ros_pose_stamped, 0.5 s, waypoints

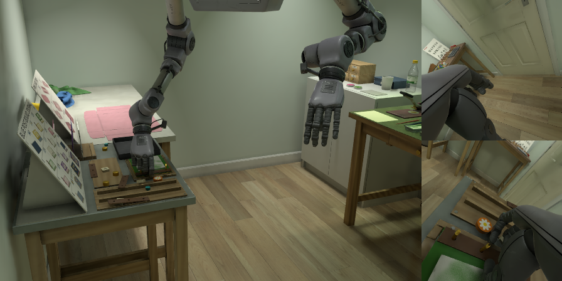R 133 -264 10, 0 0 -100, 82 57 0, 15, tips 15 25 109, 23 66 110, 5 44 71, -11 41 63, -27 38 56. L 217 314 266, 0 0 -100, -100 0 0, 96, tips 15 12 123, 26 -105 124, 5 -106 125, -16 -106 122, -40 -102 103. Base. Camera 1219 490 595, -85 -40 -33, -43 90 0
right_pose: {position: {x: 0.1330, y: -0.2638, z: 0.0099}, orientation: {x: -0.464, y: -0.886, z: 0.000, w: 0.000}}
right_gripper: {position: 0.0146}
right_thumb: {thumb_x: 0.0151, thumb_y: 0.0252, thumb_z: 0.1086}
right_index: {index_x: 0.0226, index_y: 0.0662, index_z: 0.1097}
right_middle: {middle_x: 0.0050, middle_y: 0.0436, middle_z: 0.0705}
right_ring: {ring_x: -0.0114, ring_y: 0.0408, ring_z: 0.0629}
right_little: {little_x: -0.0272, little_y: 0.0382, little_z: 0.0565}
left_pose: {position: {x: 0.2169, y: 0.3138, z: 0.2658}, orientation: {x: -0.707, y: 0.707, z: 0.000, w: 0.000}}
left_gripper: {position: 0.0960}
left_thumb: {thumb_x: 0.0150, thumb_y: 0.0120, thumb_z: 0.1231}
left_index: {index_x: 0.0259, index_y: -0.1054, index_z: 0.1244}
left_middle: {middle_x: 0.0050, middle_y: -0.1062, middle_z: 0.1253}
left_ring: {ring_x: -0.0161, ring_y: -0.1063, ring_z: 0.1217}
left_little: {little_x: -0.0397, little_y: -0.1020, little_z: 0.1032}
base: {forward: 0.0000, left: 0.0000, turn_left: 0.000}

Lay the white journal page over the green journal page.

right_pose: {position: {x: 0.1640, y: -0.2873, z: 0.0507}, orientation: {x: -0.494, y: -0.869, z: -0.002, w: -0.002}}
right_gripper: {position: 0.0142}
right_thumb: {thumb_x: 0.0151, thumb_y: 0.0250, thumb_z: 0.1086}
right_index: {index_x: 0.0221, index_y: 0.0656, index_z: 0.1095}
right_middle: {middle_x: 0.0050, middle_y: 0.0436, middle_z: 0.0739}
right_ring: {ring_x: -0.0115, ring_y: 0.0402, ring_z: 0.0656}
right_little: {little_x: -0.0273, little_y: 0.0377, little_z: 0.0589}
base: {forward: 0.0001, left: 0.0000, turn_left: 0.000}
